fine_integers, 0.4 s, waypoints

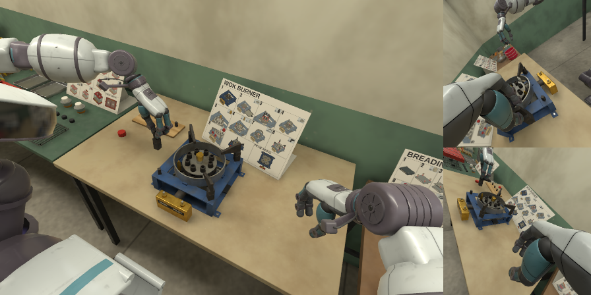R 503 -428 241, -1 -1 -100, 82 58 -1, 36, tips 21 30 153, 34 86 154, 9 87 154. L 621 150 200, 0 -3 -100, -1 100 -3, 5, tips 21 -45 153, 34 -69 154, 9 -70 154. Base. Camera 102 -351 768, 67 30 -68, 46 -88 6
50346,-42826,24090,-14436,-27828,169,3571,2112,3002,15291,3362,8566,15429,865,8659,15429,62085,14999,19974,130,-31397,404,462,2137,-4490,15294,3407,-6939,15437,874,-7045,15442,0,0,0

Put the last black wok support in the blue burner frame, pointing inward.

50339,-42850,24137,-14438,-27834,152,3618,2125,3009,15292,3360,8513,15442,862,8662,15424,58428,11314,20150,-6943,-30395,350,0,2340,-6173,14729,3204,-5986,15064,803,-6162,15033,-16,-14,-4
